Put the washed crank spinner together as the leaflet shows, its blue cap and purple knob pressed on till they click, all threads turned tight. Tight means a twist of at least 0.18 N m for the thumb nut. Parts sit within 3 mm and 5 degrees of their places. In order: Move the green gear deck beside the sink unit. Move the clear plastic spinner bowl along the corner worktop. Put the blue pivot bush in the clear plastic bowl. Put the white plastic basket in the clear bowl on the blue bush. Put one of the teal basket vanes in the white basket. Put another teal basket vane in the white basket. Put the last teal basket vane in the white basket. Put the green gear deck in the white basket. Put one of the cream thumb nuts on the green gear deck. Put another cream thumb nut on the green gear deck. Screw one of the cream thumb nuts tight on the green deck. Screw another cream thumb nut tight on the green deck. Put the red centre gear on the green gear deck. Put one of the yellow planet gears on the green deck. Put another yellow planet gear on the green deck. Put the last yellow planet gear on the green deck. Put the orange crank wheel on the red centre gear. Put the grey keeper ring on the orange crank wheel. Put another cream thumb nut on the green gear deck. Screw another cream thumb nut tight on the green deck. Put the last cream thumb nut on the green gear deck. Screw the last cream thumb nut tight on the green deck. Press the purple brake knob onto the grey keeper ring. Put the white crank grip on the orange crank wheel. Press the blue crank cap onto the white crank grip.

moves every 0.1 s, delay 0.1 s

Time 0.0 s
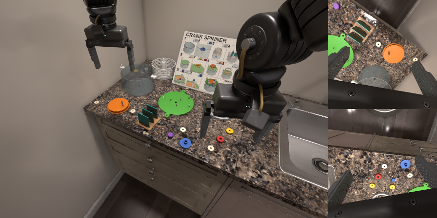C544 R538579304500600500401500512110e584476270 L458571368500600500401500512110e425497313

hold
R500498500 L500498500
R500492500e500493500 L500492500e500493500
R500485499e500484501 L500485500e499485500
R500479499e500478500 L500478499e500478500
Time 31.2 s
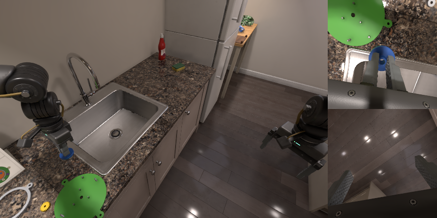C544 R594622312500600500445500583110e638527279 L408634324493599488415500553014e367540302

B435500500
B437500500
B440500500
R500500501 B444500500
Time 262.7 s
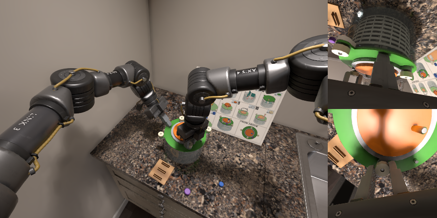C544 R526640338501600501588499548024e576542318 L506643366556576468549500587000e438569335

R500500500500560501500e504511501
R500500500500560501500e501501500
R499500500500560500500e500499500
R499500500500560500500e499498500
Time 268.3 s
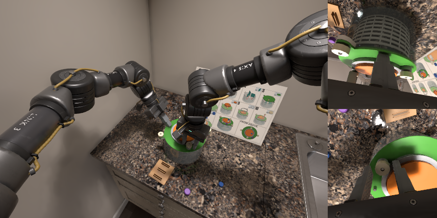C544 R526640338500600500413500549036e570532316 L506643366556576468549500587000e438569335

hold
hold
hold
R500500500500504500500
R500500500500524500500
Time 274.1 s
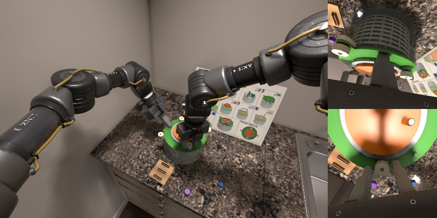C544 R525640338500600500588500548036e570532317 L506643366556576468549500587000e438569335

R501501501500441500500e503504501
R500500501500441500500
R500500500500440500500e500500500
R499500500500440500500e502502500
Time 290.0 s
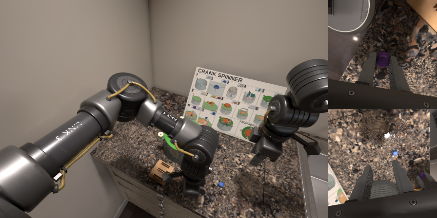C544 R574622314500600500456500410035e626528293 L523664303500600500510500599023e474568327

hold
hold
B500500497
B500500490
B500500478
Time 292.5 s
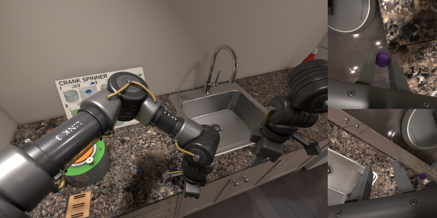C544 R574622314500600500456500410035e625529293 L523664303500600500510500599023e474568327

hold
hold
R500500500
hold
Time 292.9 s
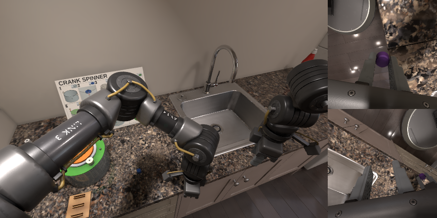C544 R574622314500600500456500410035e626528293 L523664303500600500510500599023e475568327

hold
L487496505500499500500
L473491510500498500500
L457485516500497500500
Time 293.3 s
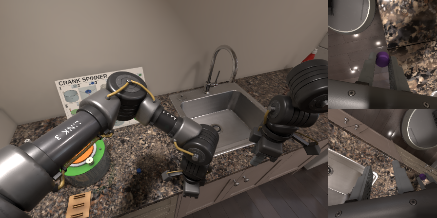C544 R574622314500600500456500410035e625529293 L521663304500600500510500600023e473567328

L445482520500496500500
L440480521499495500500e439479515
L440480521499495500500
L439480522500495500500
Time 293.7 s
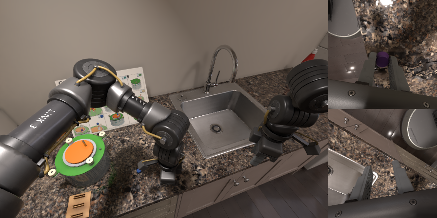C544 R574622314500600500456500410035e626529293 L501656311500600500504500600023e451561334

L441480521500495501500
L441480522500495501500
L440480522500495500500e432477488
L439480522500495500500
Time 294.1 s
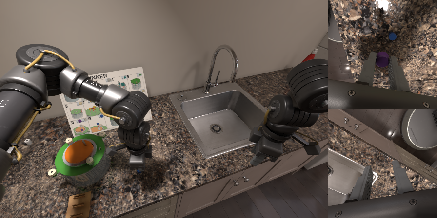C544 R574622314500600500456500410035e626528293 L475648321500600500497500600023e422553334

L439480522500495501500
L440480521500495501500
L443481521500495500500
L454484517500496500500
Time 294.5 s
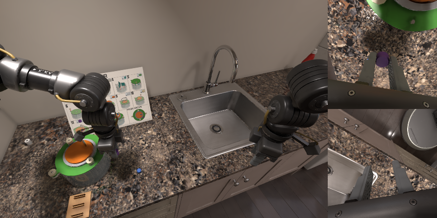C544 R574622314500600500456500410035e626529293 L449639330500600500490500599023e394545324

L465488513
L482494507500499501500
hold
L501500500
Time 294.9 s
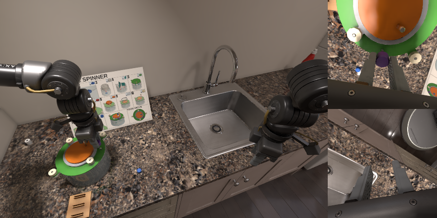C544 R574622314500600500456500410035e626529293 L434634335501600500486500599023e381543316

hold
hold
hold
hold
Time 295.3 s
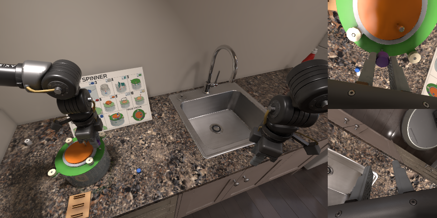C544 R574622314500600500456500410035e625529293 L434634335500600500486500599023e381543316

hold
L500500500
hold
hold
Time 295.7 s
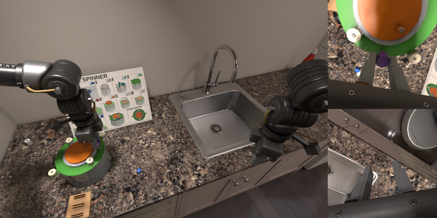C544 R574622314500600500456500410035e626529293 L434634335500600500486500599023e381543316

hold
L501512499e503504503
L502522499
L501520500
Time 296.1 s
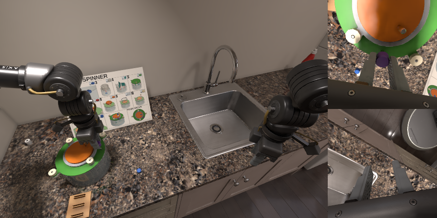C544 R574622315500600500456500410035e626529293 L434638335500600500486500599023e382544316

L500512500
L500508500
L500507499
hold
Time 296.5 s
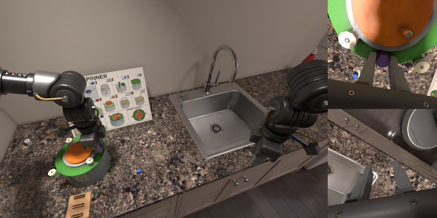C544 R574623314500600500456500410035e626529293 L434643335500600500486500599023e383548317

hold
hold
L500505500
L500509500
hold
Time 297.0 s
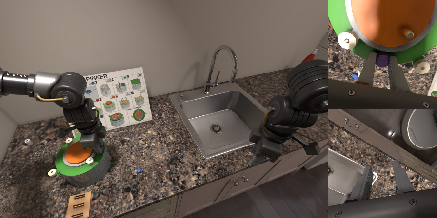C544 R574623314500600500456500410035e625529293 L434644335500600500486500599023e383548318

hold
L499506499
L499503499
L499500499
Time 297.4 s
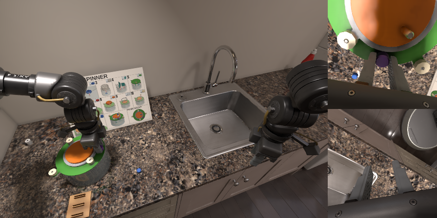C544 R574623315500600500456500410035e625529294 L434644335500600501486499599023e383549318

L500497499
hold
hold
hold
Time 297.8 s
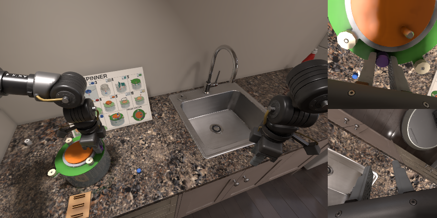C544 R574622314500600500456500410035e626529293 L434643335500600500486500599023e383548317

hold
L500498500500500500511
hold
hold
hold
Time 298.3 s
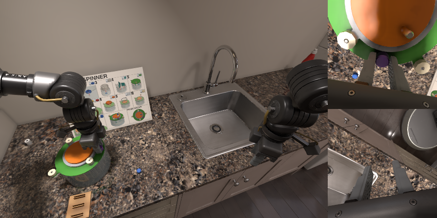C544 R574622314500600500456500410035e626529293 L434643335500600500486500599030e382548317

L499498500
L496489501
L490478502500501501500
L474470505500504501500e483479483
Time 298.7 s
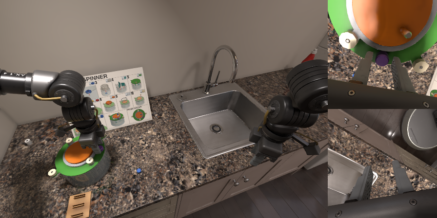C544 R574623314500600500456500410035e626529293 L434641335500600500486500599034e382547317

L458469509500506502503e478472476
L447481512499507503500e474482474
L442497514499508503500e476497477
L440510515500508503500e476507478
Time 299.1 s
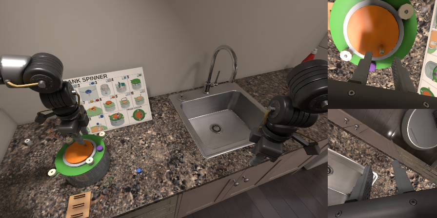C544 R574622315500600500456500410035e625529293 L418630338498600500493500600037e373538308

L441517515500508503500e480513482
L442519514500508504500e483516485
L441519513501508504500e486516487
L441519513501508504500e489512489
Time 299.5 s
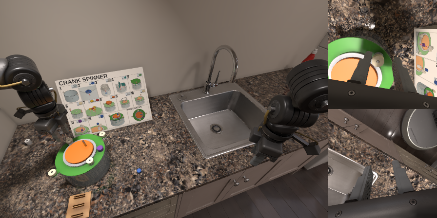C544 R574622314500600500456500410035e626529293 L393636344494600500505501600037e365543299

L442519514501508503500
L442519515501508503500
L442519516501508504500e495518496
L441520515501508504500e498521500
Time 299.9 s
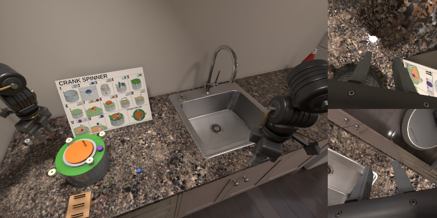C544 R574622314500600500456500410035e626529293 L369643350490600501517500599037e361548296

L441520514501508503500e501522504
L442518515502508503500
L445518514502508504500
L456515512501506503500
